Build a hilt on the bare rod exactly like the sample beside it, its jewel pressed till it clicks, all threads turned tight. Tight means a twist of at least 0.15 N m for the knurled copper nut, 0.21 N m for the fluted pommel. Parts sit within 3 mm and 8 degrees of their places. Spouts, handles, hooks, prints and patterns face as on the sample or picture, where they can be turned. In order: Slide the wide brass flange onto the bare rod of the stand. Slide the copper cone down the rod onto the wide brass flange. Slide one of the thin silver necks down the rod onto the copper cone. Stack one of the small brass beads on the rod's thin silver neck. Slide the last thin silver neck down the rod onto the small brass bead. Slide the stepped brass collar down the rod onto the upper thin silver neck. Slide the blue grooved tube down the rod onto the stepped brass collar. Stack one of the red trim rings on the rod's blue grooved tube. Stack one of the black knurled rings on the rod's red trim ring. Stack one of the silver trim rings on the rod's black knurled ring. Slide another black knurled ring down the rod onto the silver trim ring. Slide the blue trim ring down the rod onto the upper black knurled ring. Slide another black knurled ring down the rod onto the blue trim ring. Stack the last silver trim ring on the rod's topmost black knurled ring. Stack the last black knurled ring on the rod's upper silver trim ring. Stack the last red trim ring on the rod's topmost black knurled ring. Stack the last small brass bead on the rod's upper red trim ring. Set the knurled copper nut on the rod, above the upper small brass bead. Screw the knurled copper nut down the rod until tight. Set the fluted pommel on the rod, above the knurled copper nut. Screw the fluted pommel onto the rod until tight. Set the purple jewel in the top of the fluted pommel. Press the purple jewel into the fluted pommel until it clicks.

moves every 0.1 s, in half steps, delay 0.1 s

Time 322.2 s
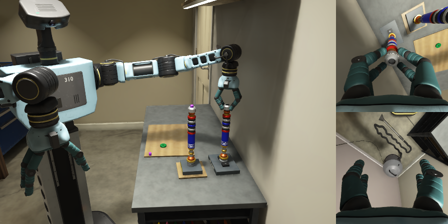C522 R425590373500600500575500566112t519434631i519566631m481566631r481434631e350544383 L557593493500600500407500537022t519519631i519481631m481480630r481520630e494557533

L498498500500462500500r500501501
L496498501500432500500t500501500i500499500
L496498501500408500500
L496498501500388500500
L496498501500374500500
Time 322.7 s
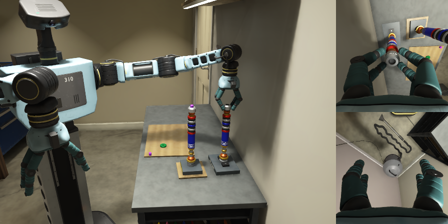C522 R425590373500600500575500566112t519434631i519566631m481566631r481434631e350544383 L557593493500600500400500497026t519521631i519479631m481479631r481521631e494558533

L496498501500368500500
L496498501500364500500m500499500e498496498
L496498501500364498500
L496496501500364498500
L496498501498364500500
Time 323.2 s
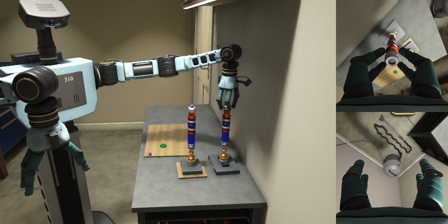C522 R425590373500600500575500566112t519434631i519566631m481566631r481434631e350544383 L557593493500600500445500416026t519521631i519479631m481479631r481521631e494557533

L496498501498364500500
L496498501498364500500
L496498501500364500500
L496498501500364500500
L496498501500364500500
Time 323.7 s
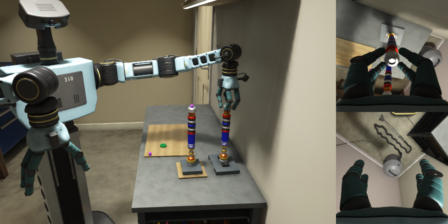C522 R425590373500600500575500566112t519434631i519566631m481566631r481434631e350544383 L557593493500600499540499408026t519521631i519479631m481478631r481521631e494558533

L496498501500364500500
L496498501500364500500
L496498499498364500500
L496498499498364500500
L496498501498364500500
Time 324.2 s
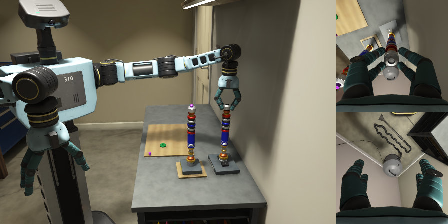C522 R425590373500600500575500566112t519434631i519566631m481566631r481434631e350544383 L557593493501600500598499482026t519521631i519479631m481478631r481521631e494558533

L496498501500364500500
L496498501500364502500
L496498501500362502500
L496498501498362500500
L496498501498364500500
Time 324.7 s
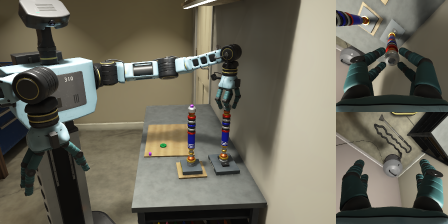C522 R425590373500600500575500566112t519434631i519566631m481566631r481434631e350544383 L557593493500600500569500573026t519521631i519479631m481478631r481521631e494559532

L496498501498364500500
L496498501500366500500
L496498501500370500500
L496498501500380500500
L496498501498402500500
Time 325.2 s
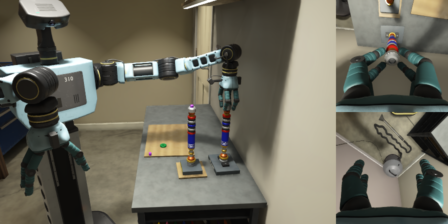C522 R425590373500600500575500566112t519434631i519566631m481566631r481434631e350544383 L557593493500600500479500598026t519521631i519479631m481478631r481521631e494560532

L496498501498424500500
L496498501500454500500
L496498501500476500500
hold
hold
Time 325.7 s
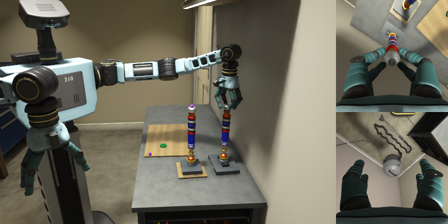C522 R425590373500600500575500566112t519434631i519566631m481566631r481434631e350544383 L557593493500600500440500580026t519521631i519479631m481478631r481521631e494560532

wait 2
L494498501500502500500t500496500i500504500m500505500r500495500
hold
Lt500496500i500504500r500495500
L496496501500498500500t500496500i500504500m500505500r500495500
L496496501500500500500t500496500i500504500m500504500r500495500
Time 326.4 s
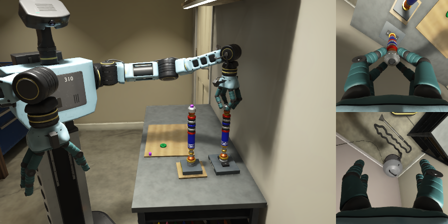C522 R425590373500600500575500566112t519434631i519566631m481566631r481434631e350544383 L557593493500600500440500580019t519517631i519483631m481483631r481517631e494560532

L496498501500504500500t500496500i500504500m500505500r500494499
L496498501500522500500t500501500i500504500m500499500r500499499
L496498501500540500500t500498499i500504499m500505498r500494498
L496498501502568500500t500495498i500509497m500510496r500489496
L496498501502592500500t500494498i500509496m500511496r500488496
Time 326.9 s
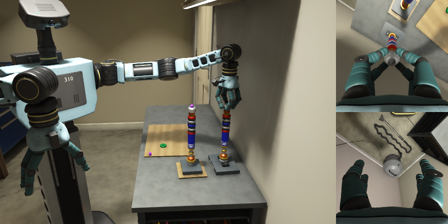C522 R425590373500600500575500566112t519434631i519566631m481566631r481434631e350544383 L557593493500600500448500586013t519515631i519485631m481484631r481515631e494560532

L496498501500612500500
L496498501500626500500
L496498501500632500500r500490496
L496498501500636498500
L496498501500636500500
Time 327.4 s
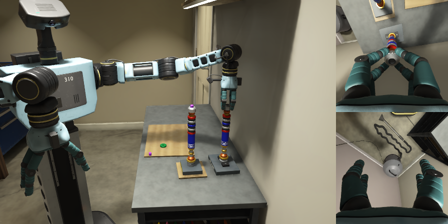C522 R425590373500600500575500566112t519434631i519566631m481566631r481434631e350544383 L557593493500600500524500597010t519513630i519487631m481486631r481513631e494560532

L496498501500636500500
L496498501500636500500
L494498501500636498500
L494498501500636498500
L496498501500636500500
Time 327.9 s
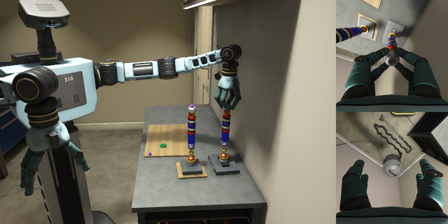C522 R425590373500600500575500566112t519434631i519566631m481566631r481434631e350544383 L557593493500600500594500534010t519513630i519487630m481486631r481513631e494559533

L496498501502636500500
L496498501502636500500
L496498501500636500500
L496498501500636500500
L496498501500636500500
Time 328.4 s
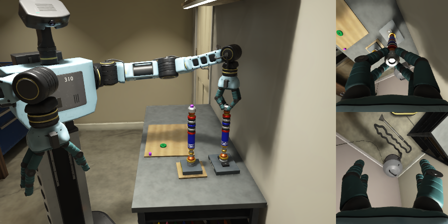C522 R425590373500600500575500566112t519434631i519566631m481566631r481434631e350544383 L557593493500600500580500440010t519513630i519487630m481486631r481513631e494559533

L496498501500636498500
L496498501500636498500
L496498501500636500500
L496498501500636500500
L496498501500636500500
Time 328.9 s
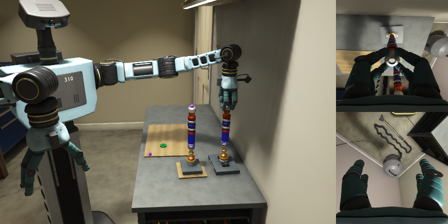C522 R425590373500600500575500566112t519434631i519566631m481566631r481434631e350544383 L557593493500600500494500400010t519513630i519487630m481486631r481513631e494558533

L496498501500636500500
L494498501500636500500
L496498501500636500500
L496498501500636500500
L496498501500630500500
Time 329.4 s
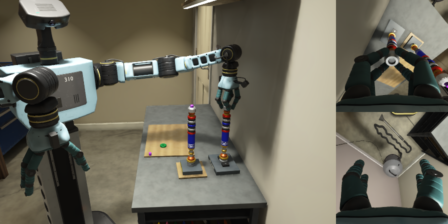C522 R425590373500600500575500566112t519434631i519566631m481566631r481434631e350544383 L557593493500600500414500449010t519513630i519487630m481486631r481513631e494558533

L496498501500620500500
L496498501500598500500
L496498501500576500500
L496498501500546500500
hold
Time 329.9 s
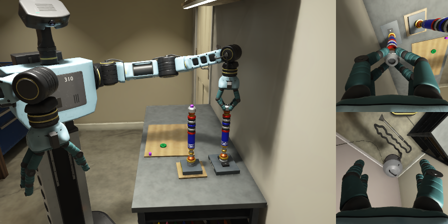C522 R425590373500600500575500566112t519434631i519566631m481566631r481434631e350544383 L557593493500600500404500527010t519513630i519487630m481486631r481513631e494557533

L496498501500508500500
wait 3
Lt500497499i500506497m500507497r500492496
Lt500501500i500501499m500501499r500498498
Lt499506500i500494500m500495500r500505499
Lt499508501i500492501m500493500r500508500
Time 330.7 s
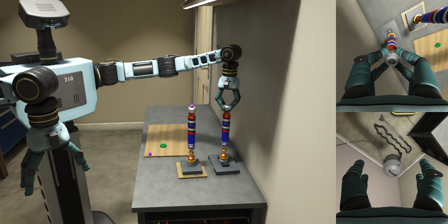C522 R425590373500600500575500566112t519434631i519566631m481566631r481434631e350544383 L557593493500600500407500537012t519514630i519486630m481485631r481514631e494557533

Lt499508501i500492501m500493501r500508501
Lt500504501i500495501r500505501
L496498501500490498500t500501500i500498500m500498500
L496498501500472498500
L496498501500448500500
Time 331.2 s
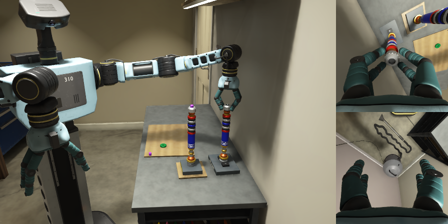C522 R425590373500600500575500566112t519434631i519566631m481566631r481434631e350544383 L557593493500600500406500534028t518522631i519478631m481479631r481521631e494557533

L496498501500420500500
L496498499500398500500
L496498501500380500500e499492496
L496498501500370500500
L496496501500366498500
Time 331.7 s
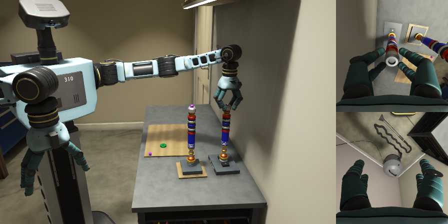C522 R425590373500600500575500566112t519434631i519566631m481566631r481434631e350544383 L557593493500600500405500470027t518522631i519478631m481479631r481522631e494557533

L494498501500364498500i500501500
L496498501500364498500
L496498501498364500500
L496498501498364500500
L496498501500364500500
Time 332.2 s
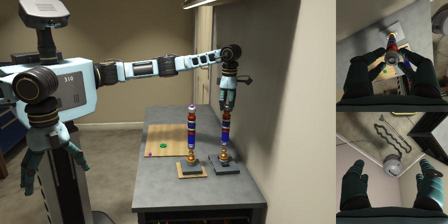C522 R425590373500600500575500566112t519434631i519566631m481566631r481434631e350544383 L557593493500600500472500404026t518522631i519479631m481479631r481522631e494557533

L496498501500364500500
L496498501500364500500
L496498501500364500500
L496498501500364500500
L496498499500364500500
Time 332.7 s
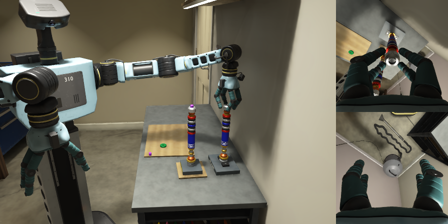C522 R425590373500600500575500566112t519434631i519566631m481566631r481434631e350544383 L557593493500600500565500424026t518522631i519479631m481479631r481522631e494558533

L496498499500364500500
L496498501500364500500
L496498501500364500500
L496498501500364500500
L496498501500364500500
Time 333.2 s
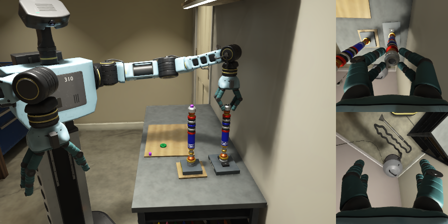C522 R425590373500600500575500566112t519434631i519566631m481566631r481434631e350544383 L557593493500600500599500512026t518522631i519479631m481479631r481522631e494558533

L496498501500364500500
L496498501500364500500
L496498501500364500500
L496498501500364500500
L496498501500364500500
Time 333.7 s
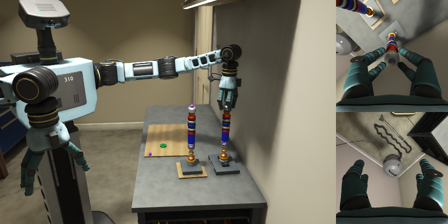C522 R425590373500600500575500566112t519434631i519566631m481566631r481434631e350544383 L557593493500600500545500589026t518522631i519479631m481479631r481522631e494559533

L496498501500368500500
L496498501500374500500
L496498501500390500500
L496498501500412498500
L496498501500440498500
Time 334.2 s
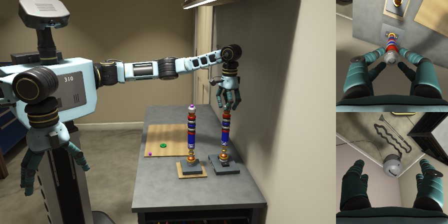C522 R425590373500600500575500566112t519434631i519566631m481566631r481434631e350544383 L557593493500600500458500591026t518522631i519479631m481479631r481522631e494560532

L496498501500466500500
L496498501498486500500
hold
hold
hold
